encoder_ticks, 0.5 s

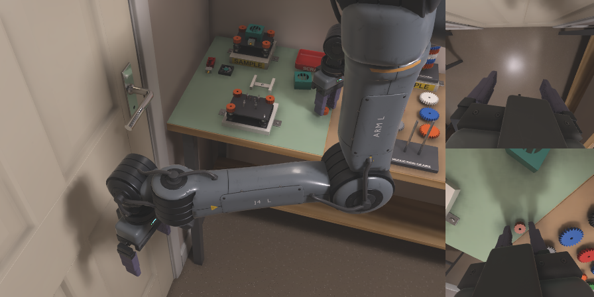R joints -41 4 -1 113 -6 -72 34, 177 -243 23, 0 0 -100, -42 -91 0, 37. L joints -10 -6 31 101 -27 -90 -4, 330 380 71, 0 0 -100, 0 -100 0, 94. Torso joints 786. Base. Camera -23 729 852, 33 -61 -72, -88 -47 0
1585,2089,2031,3333,1981,1228,2434,37,1938,1983,2396,3200,1743,1024,2000,94,786,0,0,2048

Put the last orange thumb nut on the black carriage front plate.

1590,2090,2030,3320,1983,1238,2433,20,1938,1982,2396,3200,1743,1024,2000,94,786,0,0,2048
